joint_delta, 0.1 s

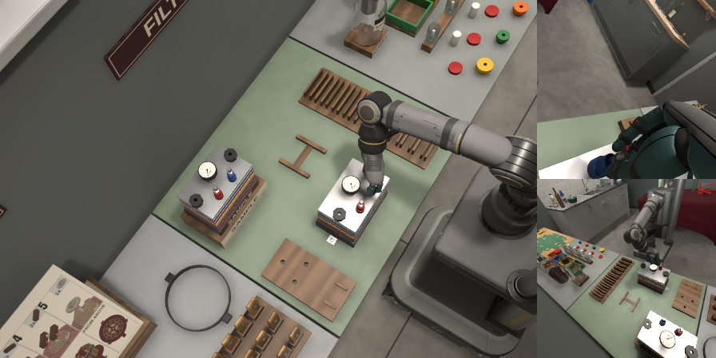R joints 116 -20 119 96 50 95 -124, 375 179 954, 0 0 -100, -51 86 0, 9, tips 11 28 105, 19 50 106, 2 49 106. Torso joints 430. Base. Camera 220 682 2215, 28 -28 -92, -83 -56 -8

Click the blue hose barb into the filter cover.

R489523487466485532535515t501491500i499510500m501511499 B500500500
